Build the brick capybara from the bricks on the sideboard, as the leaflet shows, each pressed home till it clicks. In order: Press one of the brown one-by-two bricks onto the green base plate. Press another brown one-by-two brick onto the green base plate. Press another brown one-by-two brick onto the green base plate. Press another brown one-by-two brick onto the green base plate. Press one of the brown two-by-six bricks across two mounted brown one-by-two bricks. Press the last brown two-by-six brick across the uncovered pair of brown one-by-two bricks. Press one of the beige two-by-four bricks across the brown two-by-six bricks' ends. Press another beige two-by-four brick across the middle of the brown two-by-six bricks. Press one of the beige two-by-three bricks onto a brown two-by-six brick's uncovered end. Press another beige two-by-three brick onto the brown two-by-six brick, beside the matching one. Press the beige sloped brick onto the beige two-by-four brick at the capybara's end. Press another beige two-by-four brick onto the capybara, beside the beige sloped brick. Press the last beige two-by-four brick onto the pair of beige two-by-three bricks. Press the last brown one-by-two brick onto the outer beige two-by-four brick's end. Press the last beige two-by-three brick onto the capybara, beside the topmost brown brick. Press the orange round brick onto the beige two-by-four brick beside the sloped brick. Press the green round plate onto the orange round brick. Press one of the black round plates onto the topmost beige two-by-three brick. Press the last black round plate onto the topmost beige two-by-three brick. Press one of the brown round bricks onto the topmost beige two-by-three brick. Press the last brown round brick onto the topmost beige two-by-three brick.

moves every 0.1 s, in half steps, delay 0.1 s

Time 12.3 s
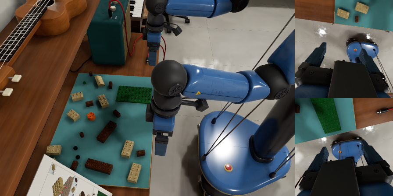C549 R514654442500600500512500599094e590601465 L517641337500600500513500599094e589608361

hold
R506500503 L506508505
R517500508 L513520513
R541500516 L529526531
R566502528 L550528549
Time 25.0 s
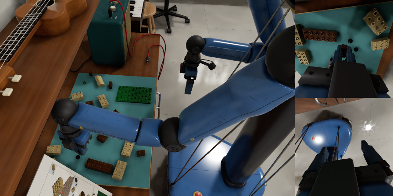C549 R555697442500600500507500600094e635639436 L452687356500600500410500543014e529642341

L571488606500546500500
L571492606502546498500
L571494608502548498500
L571496608500548498500
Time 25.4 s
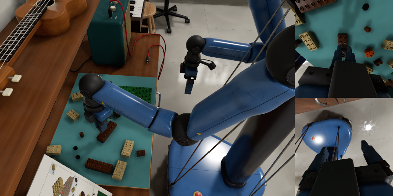C549 R555697442500600500507500600094e635639436 L465685376500600500427500569014e537645346

L573498608500546498500
L573500608500546500500
L571504606502548500500
L569508605502548498500
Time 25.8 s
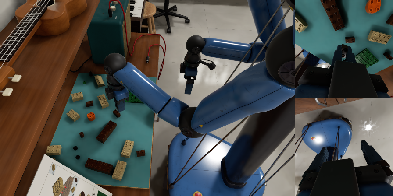C549 R555697442500600500507500600094e635639436 L481685400499600499457500590014e543647354

L569512605500546498500
L569516605500546500500
L564522597502542500500
L556526583502536498500
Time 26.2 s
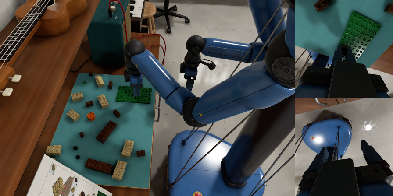C549 R555697442500600500507500600094e635639436 L497688423500600499491501600014e547645363

L538530558502526498500
L521530534502514500500
L508518513502506500500
L502506502
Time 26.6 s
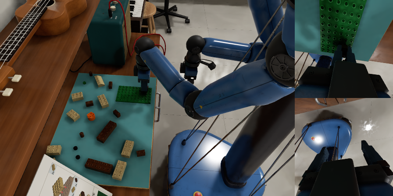C549 R555697442500600500507500600094e635639436 L504694434500600500508500600014e550644369

hold
hold
L498502500
L498506500
L498508500
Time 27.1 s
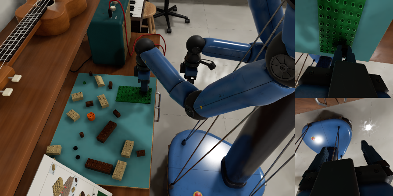C549 R555697442500600500507500600094e635639436 L504695434500600500508500600014e550644368

L500508500
hold
hold
L500502500
hold
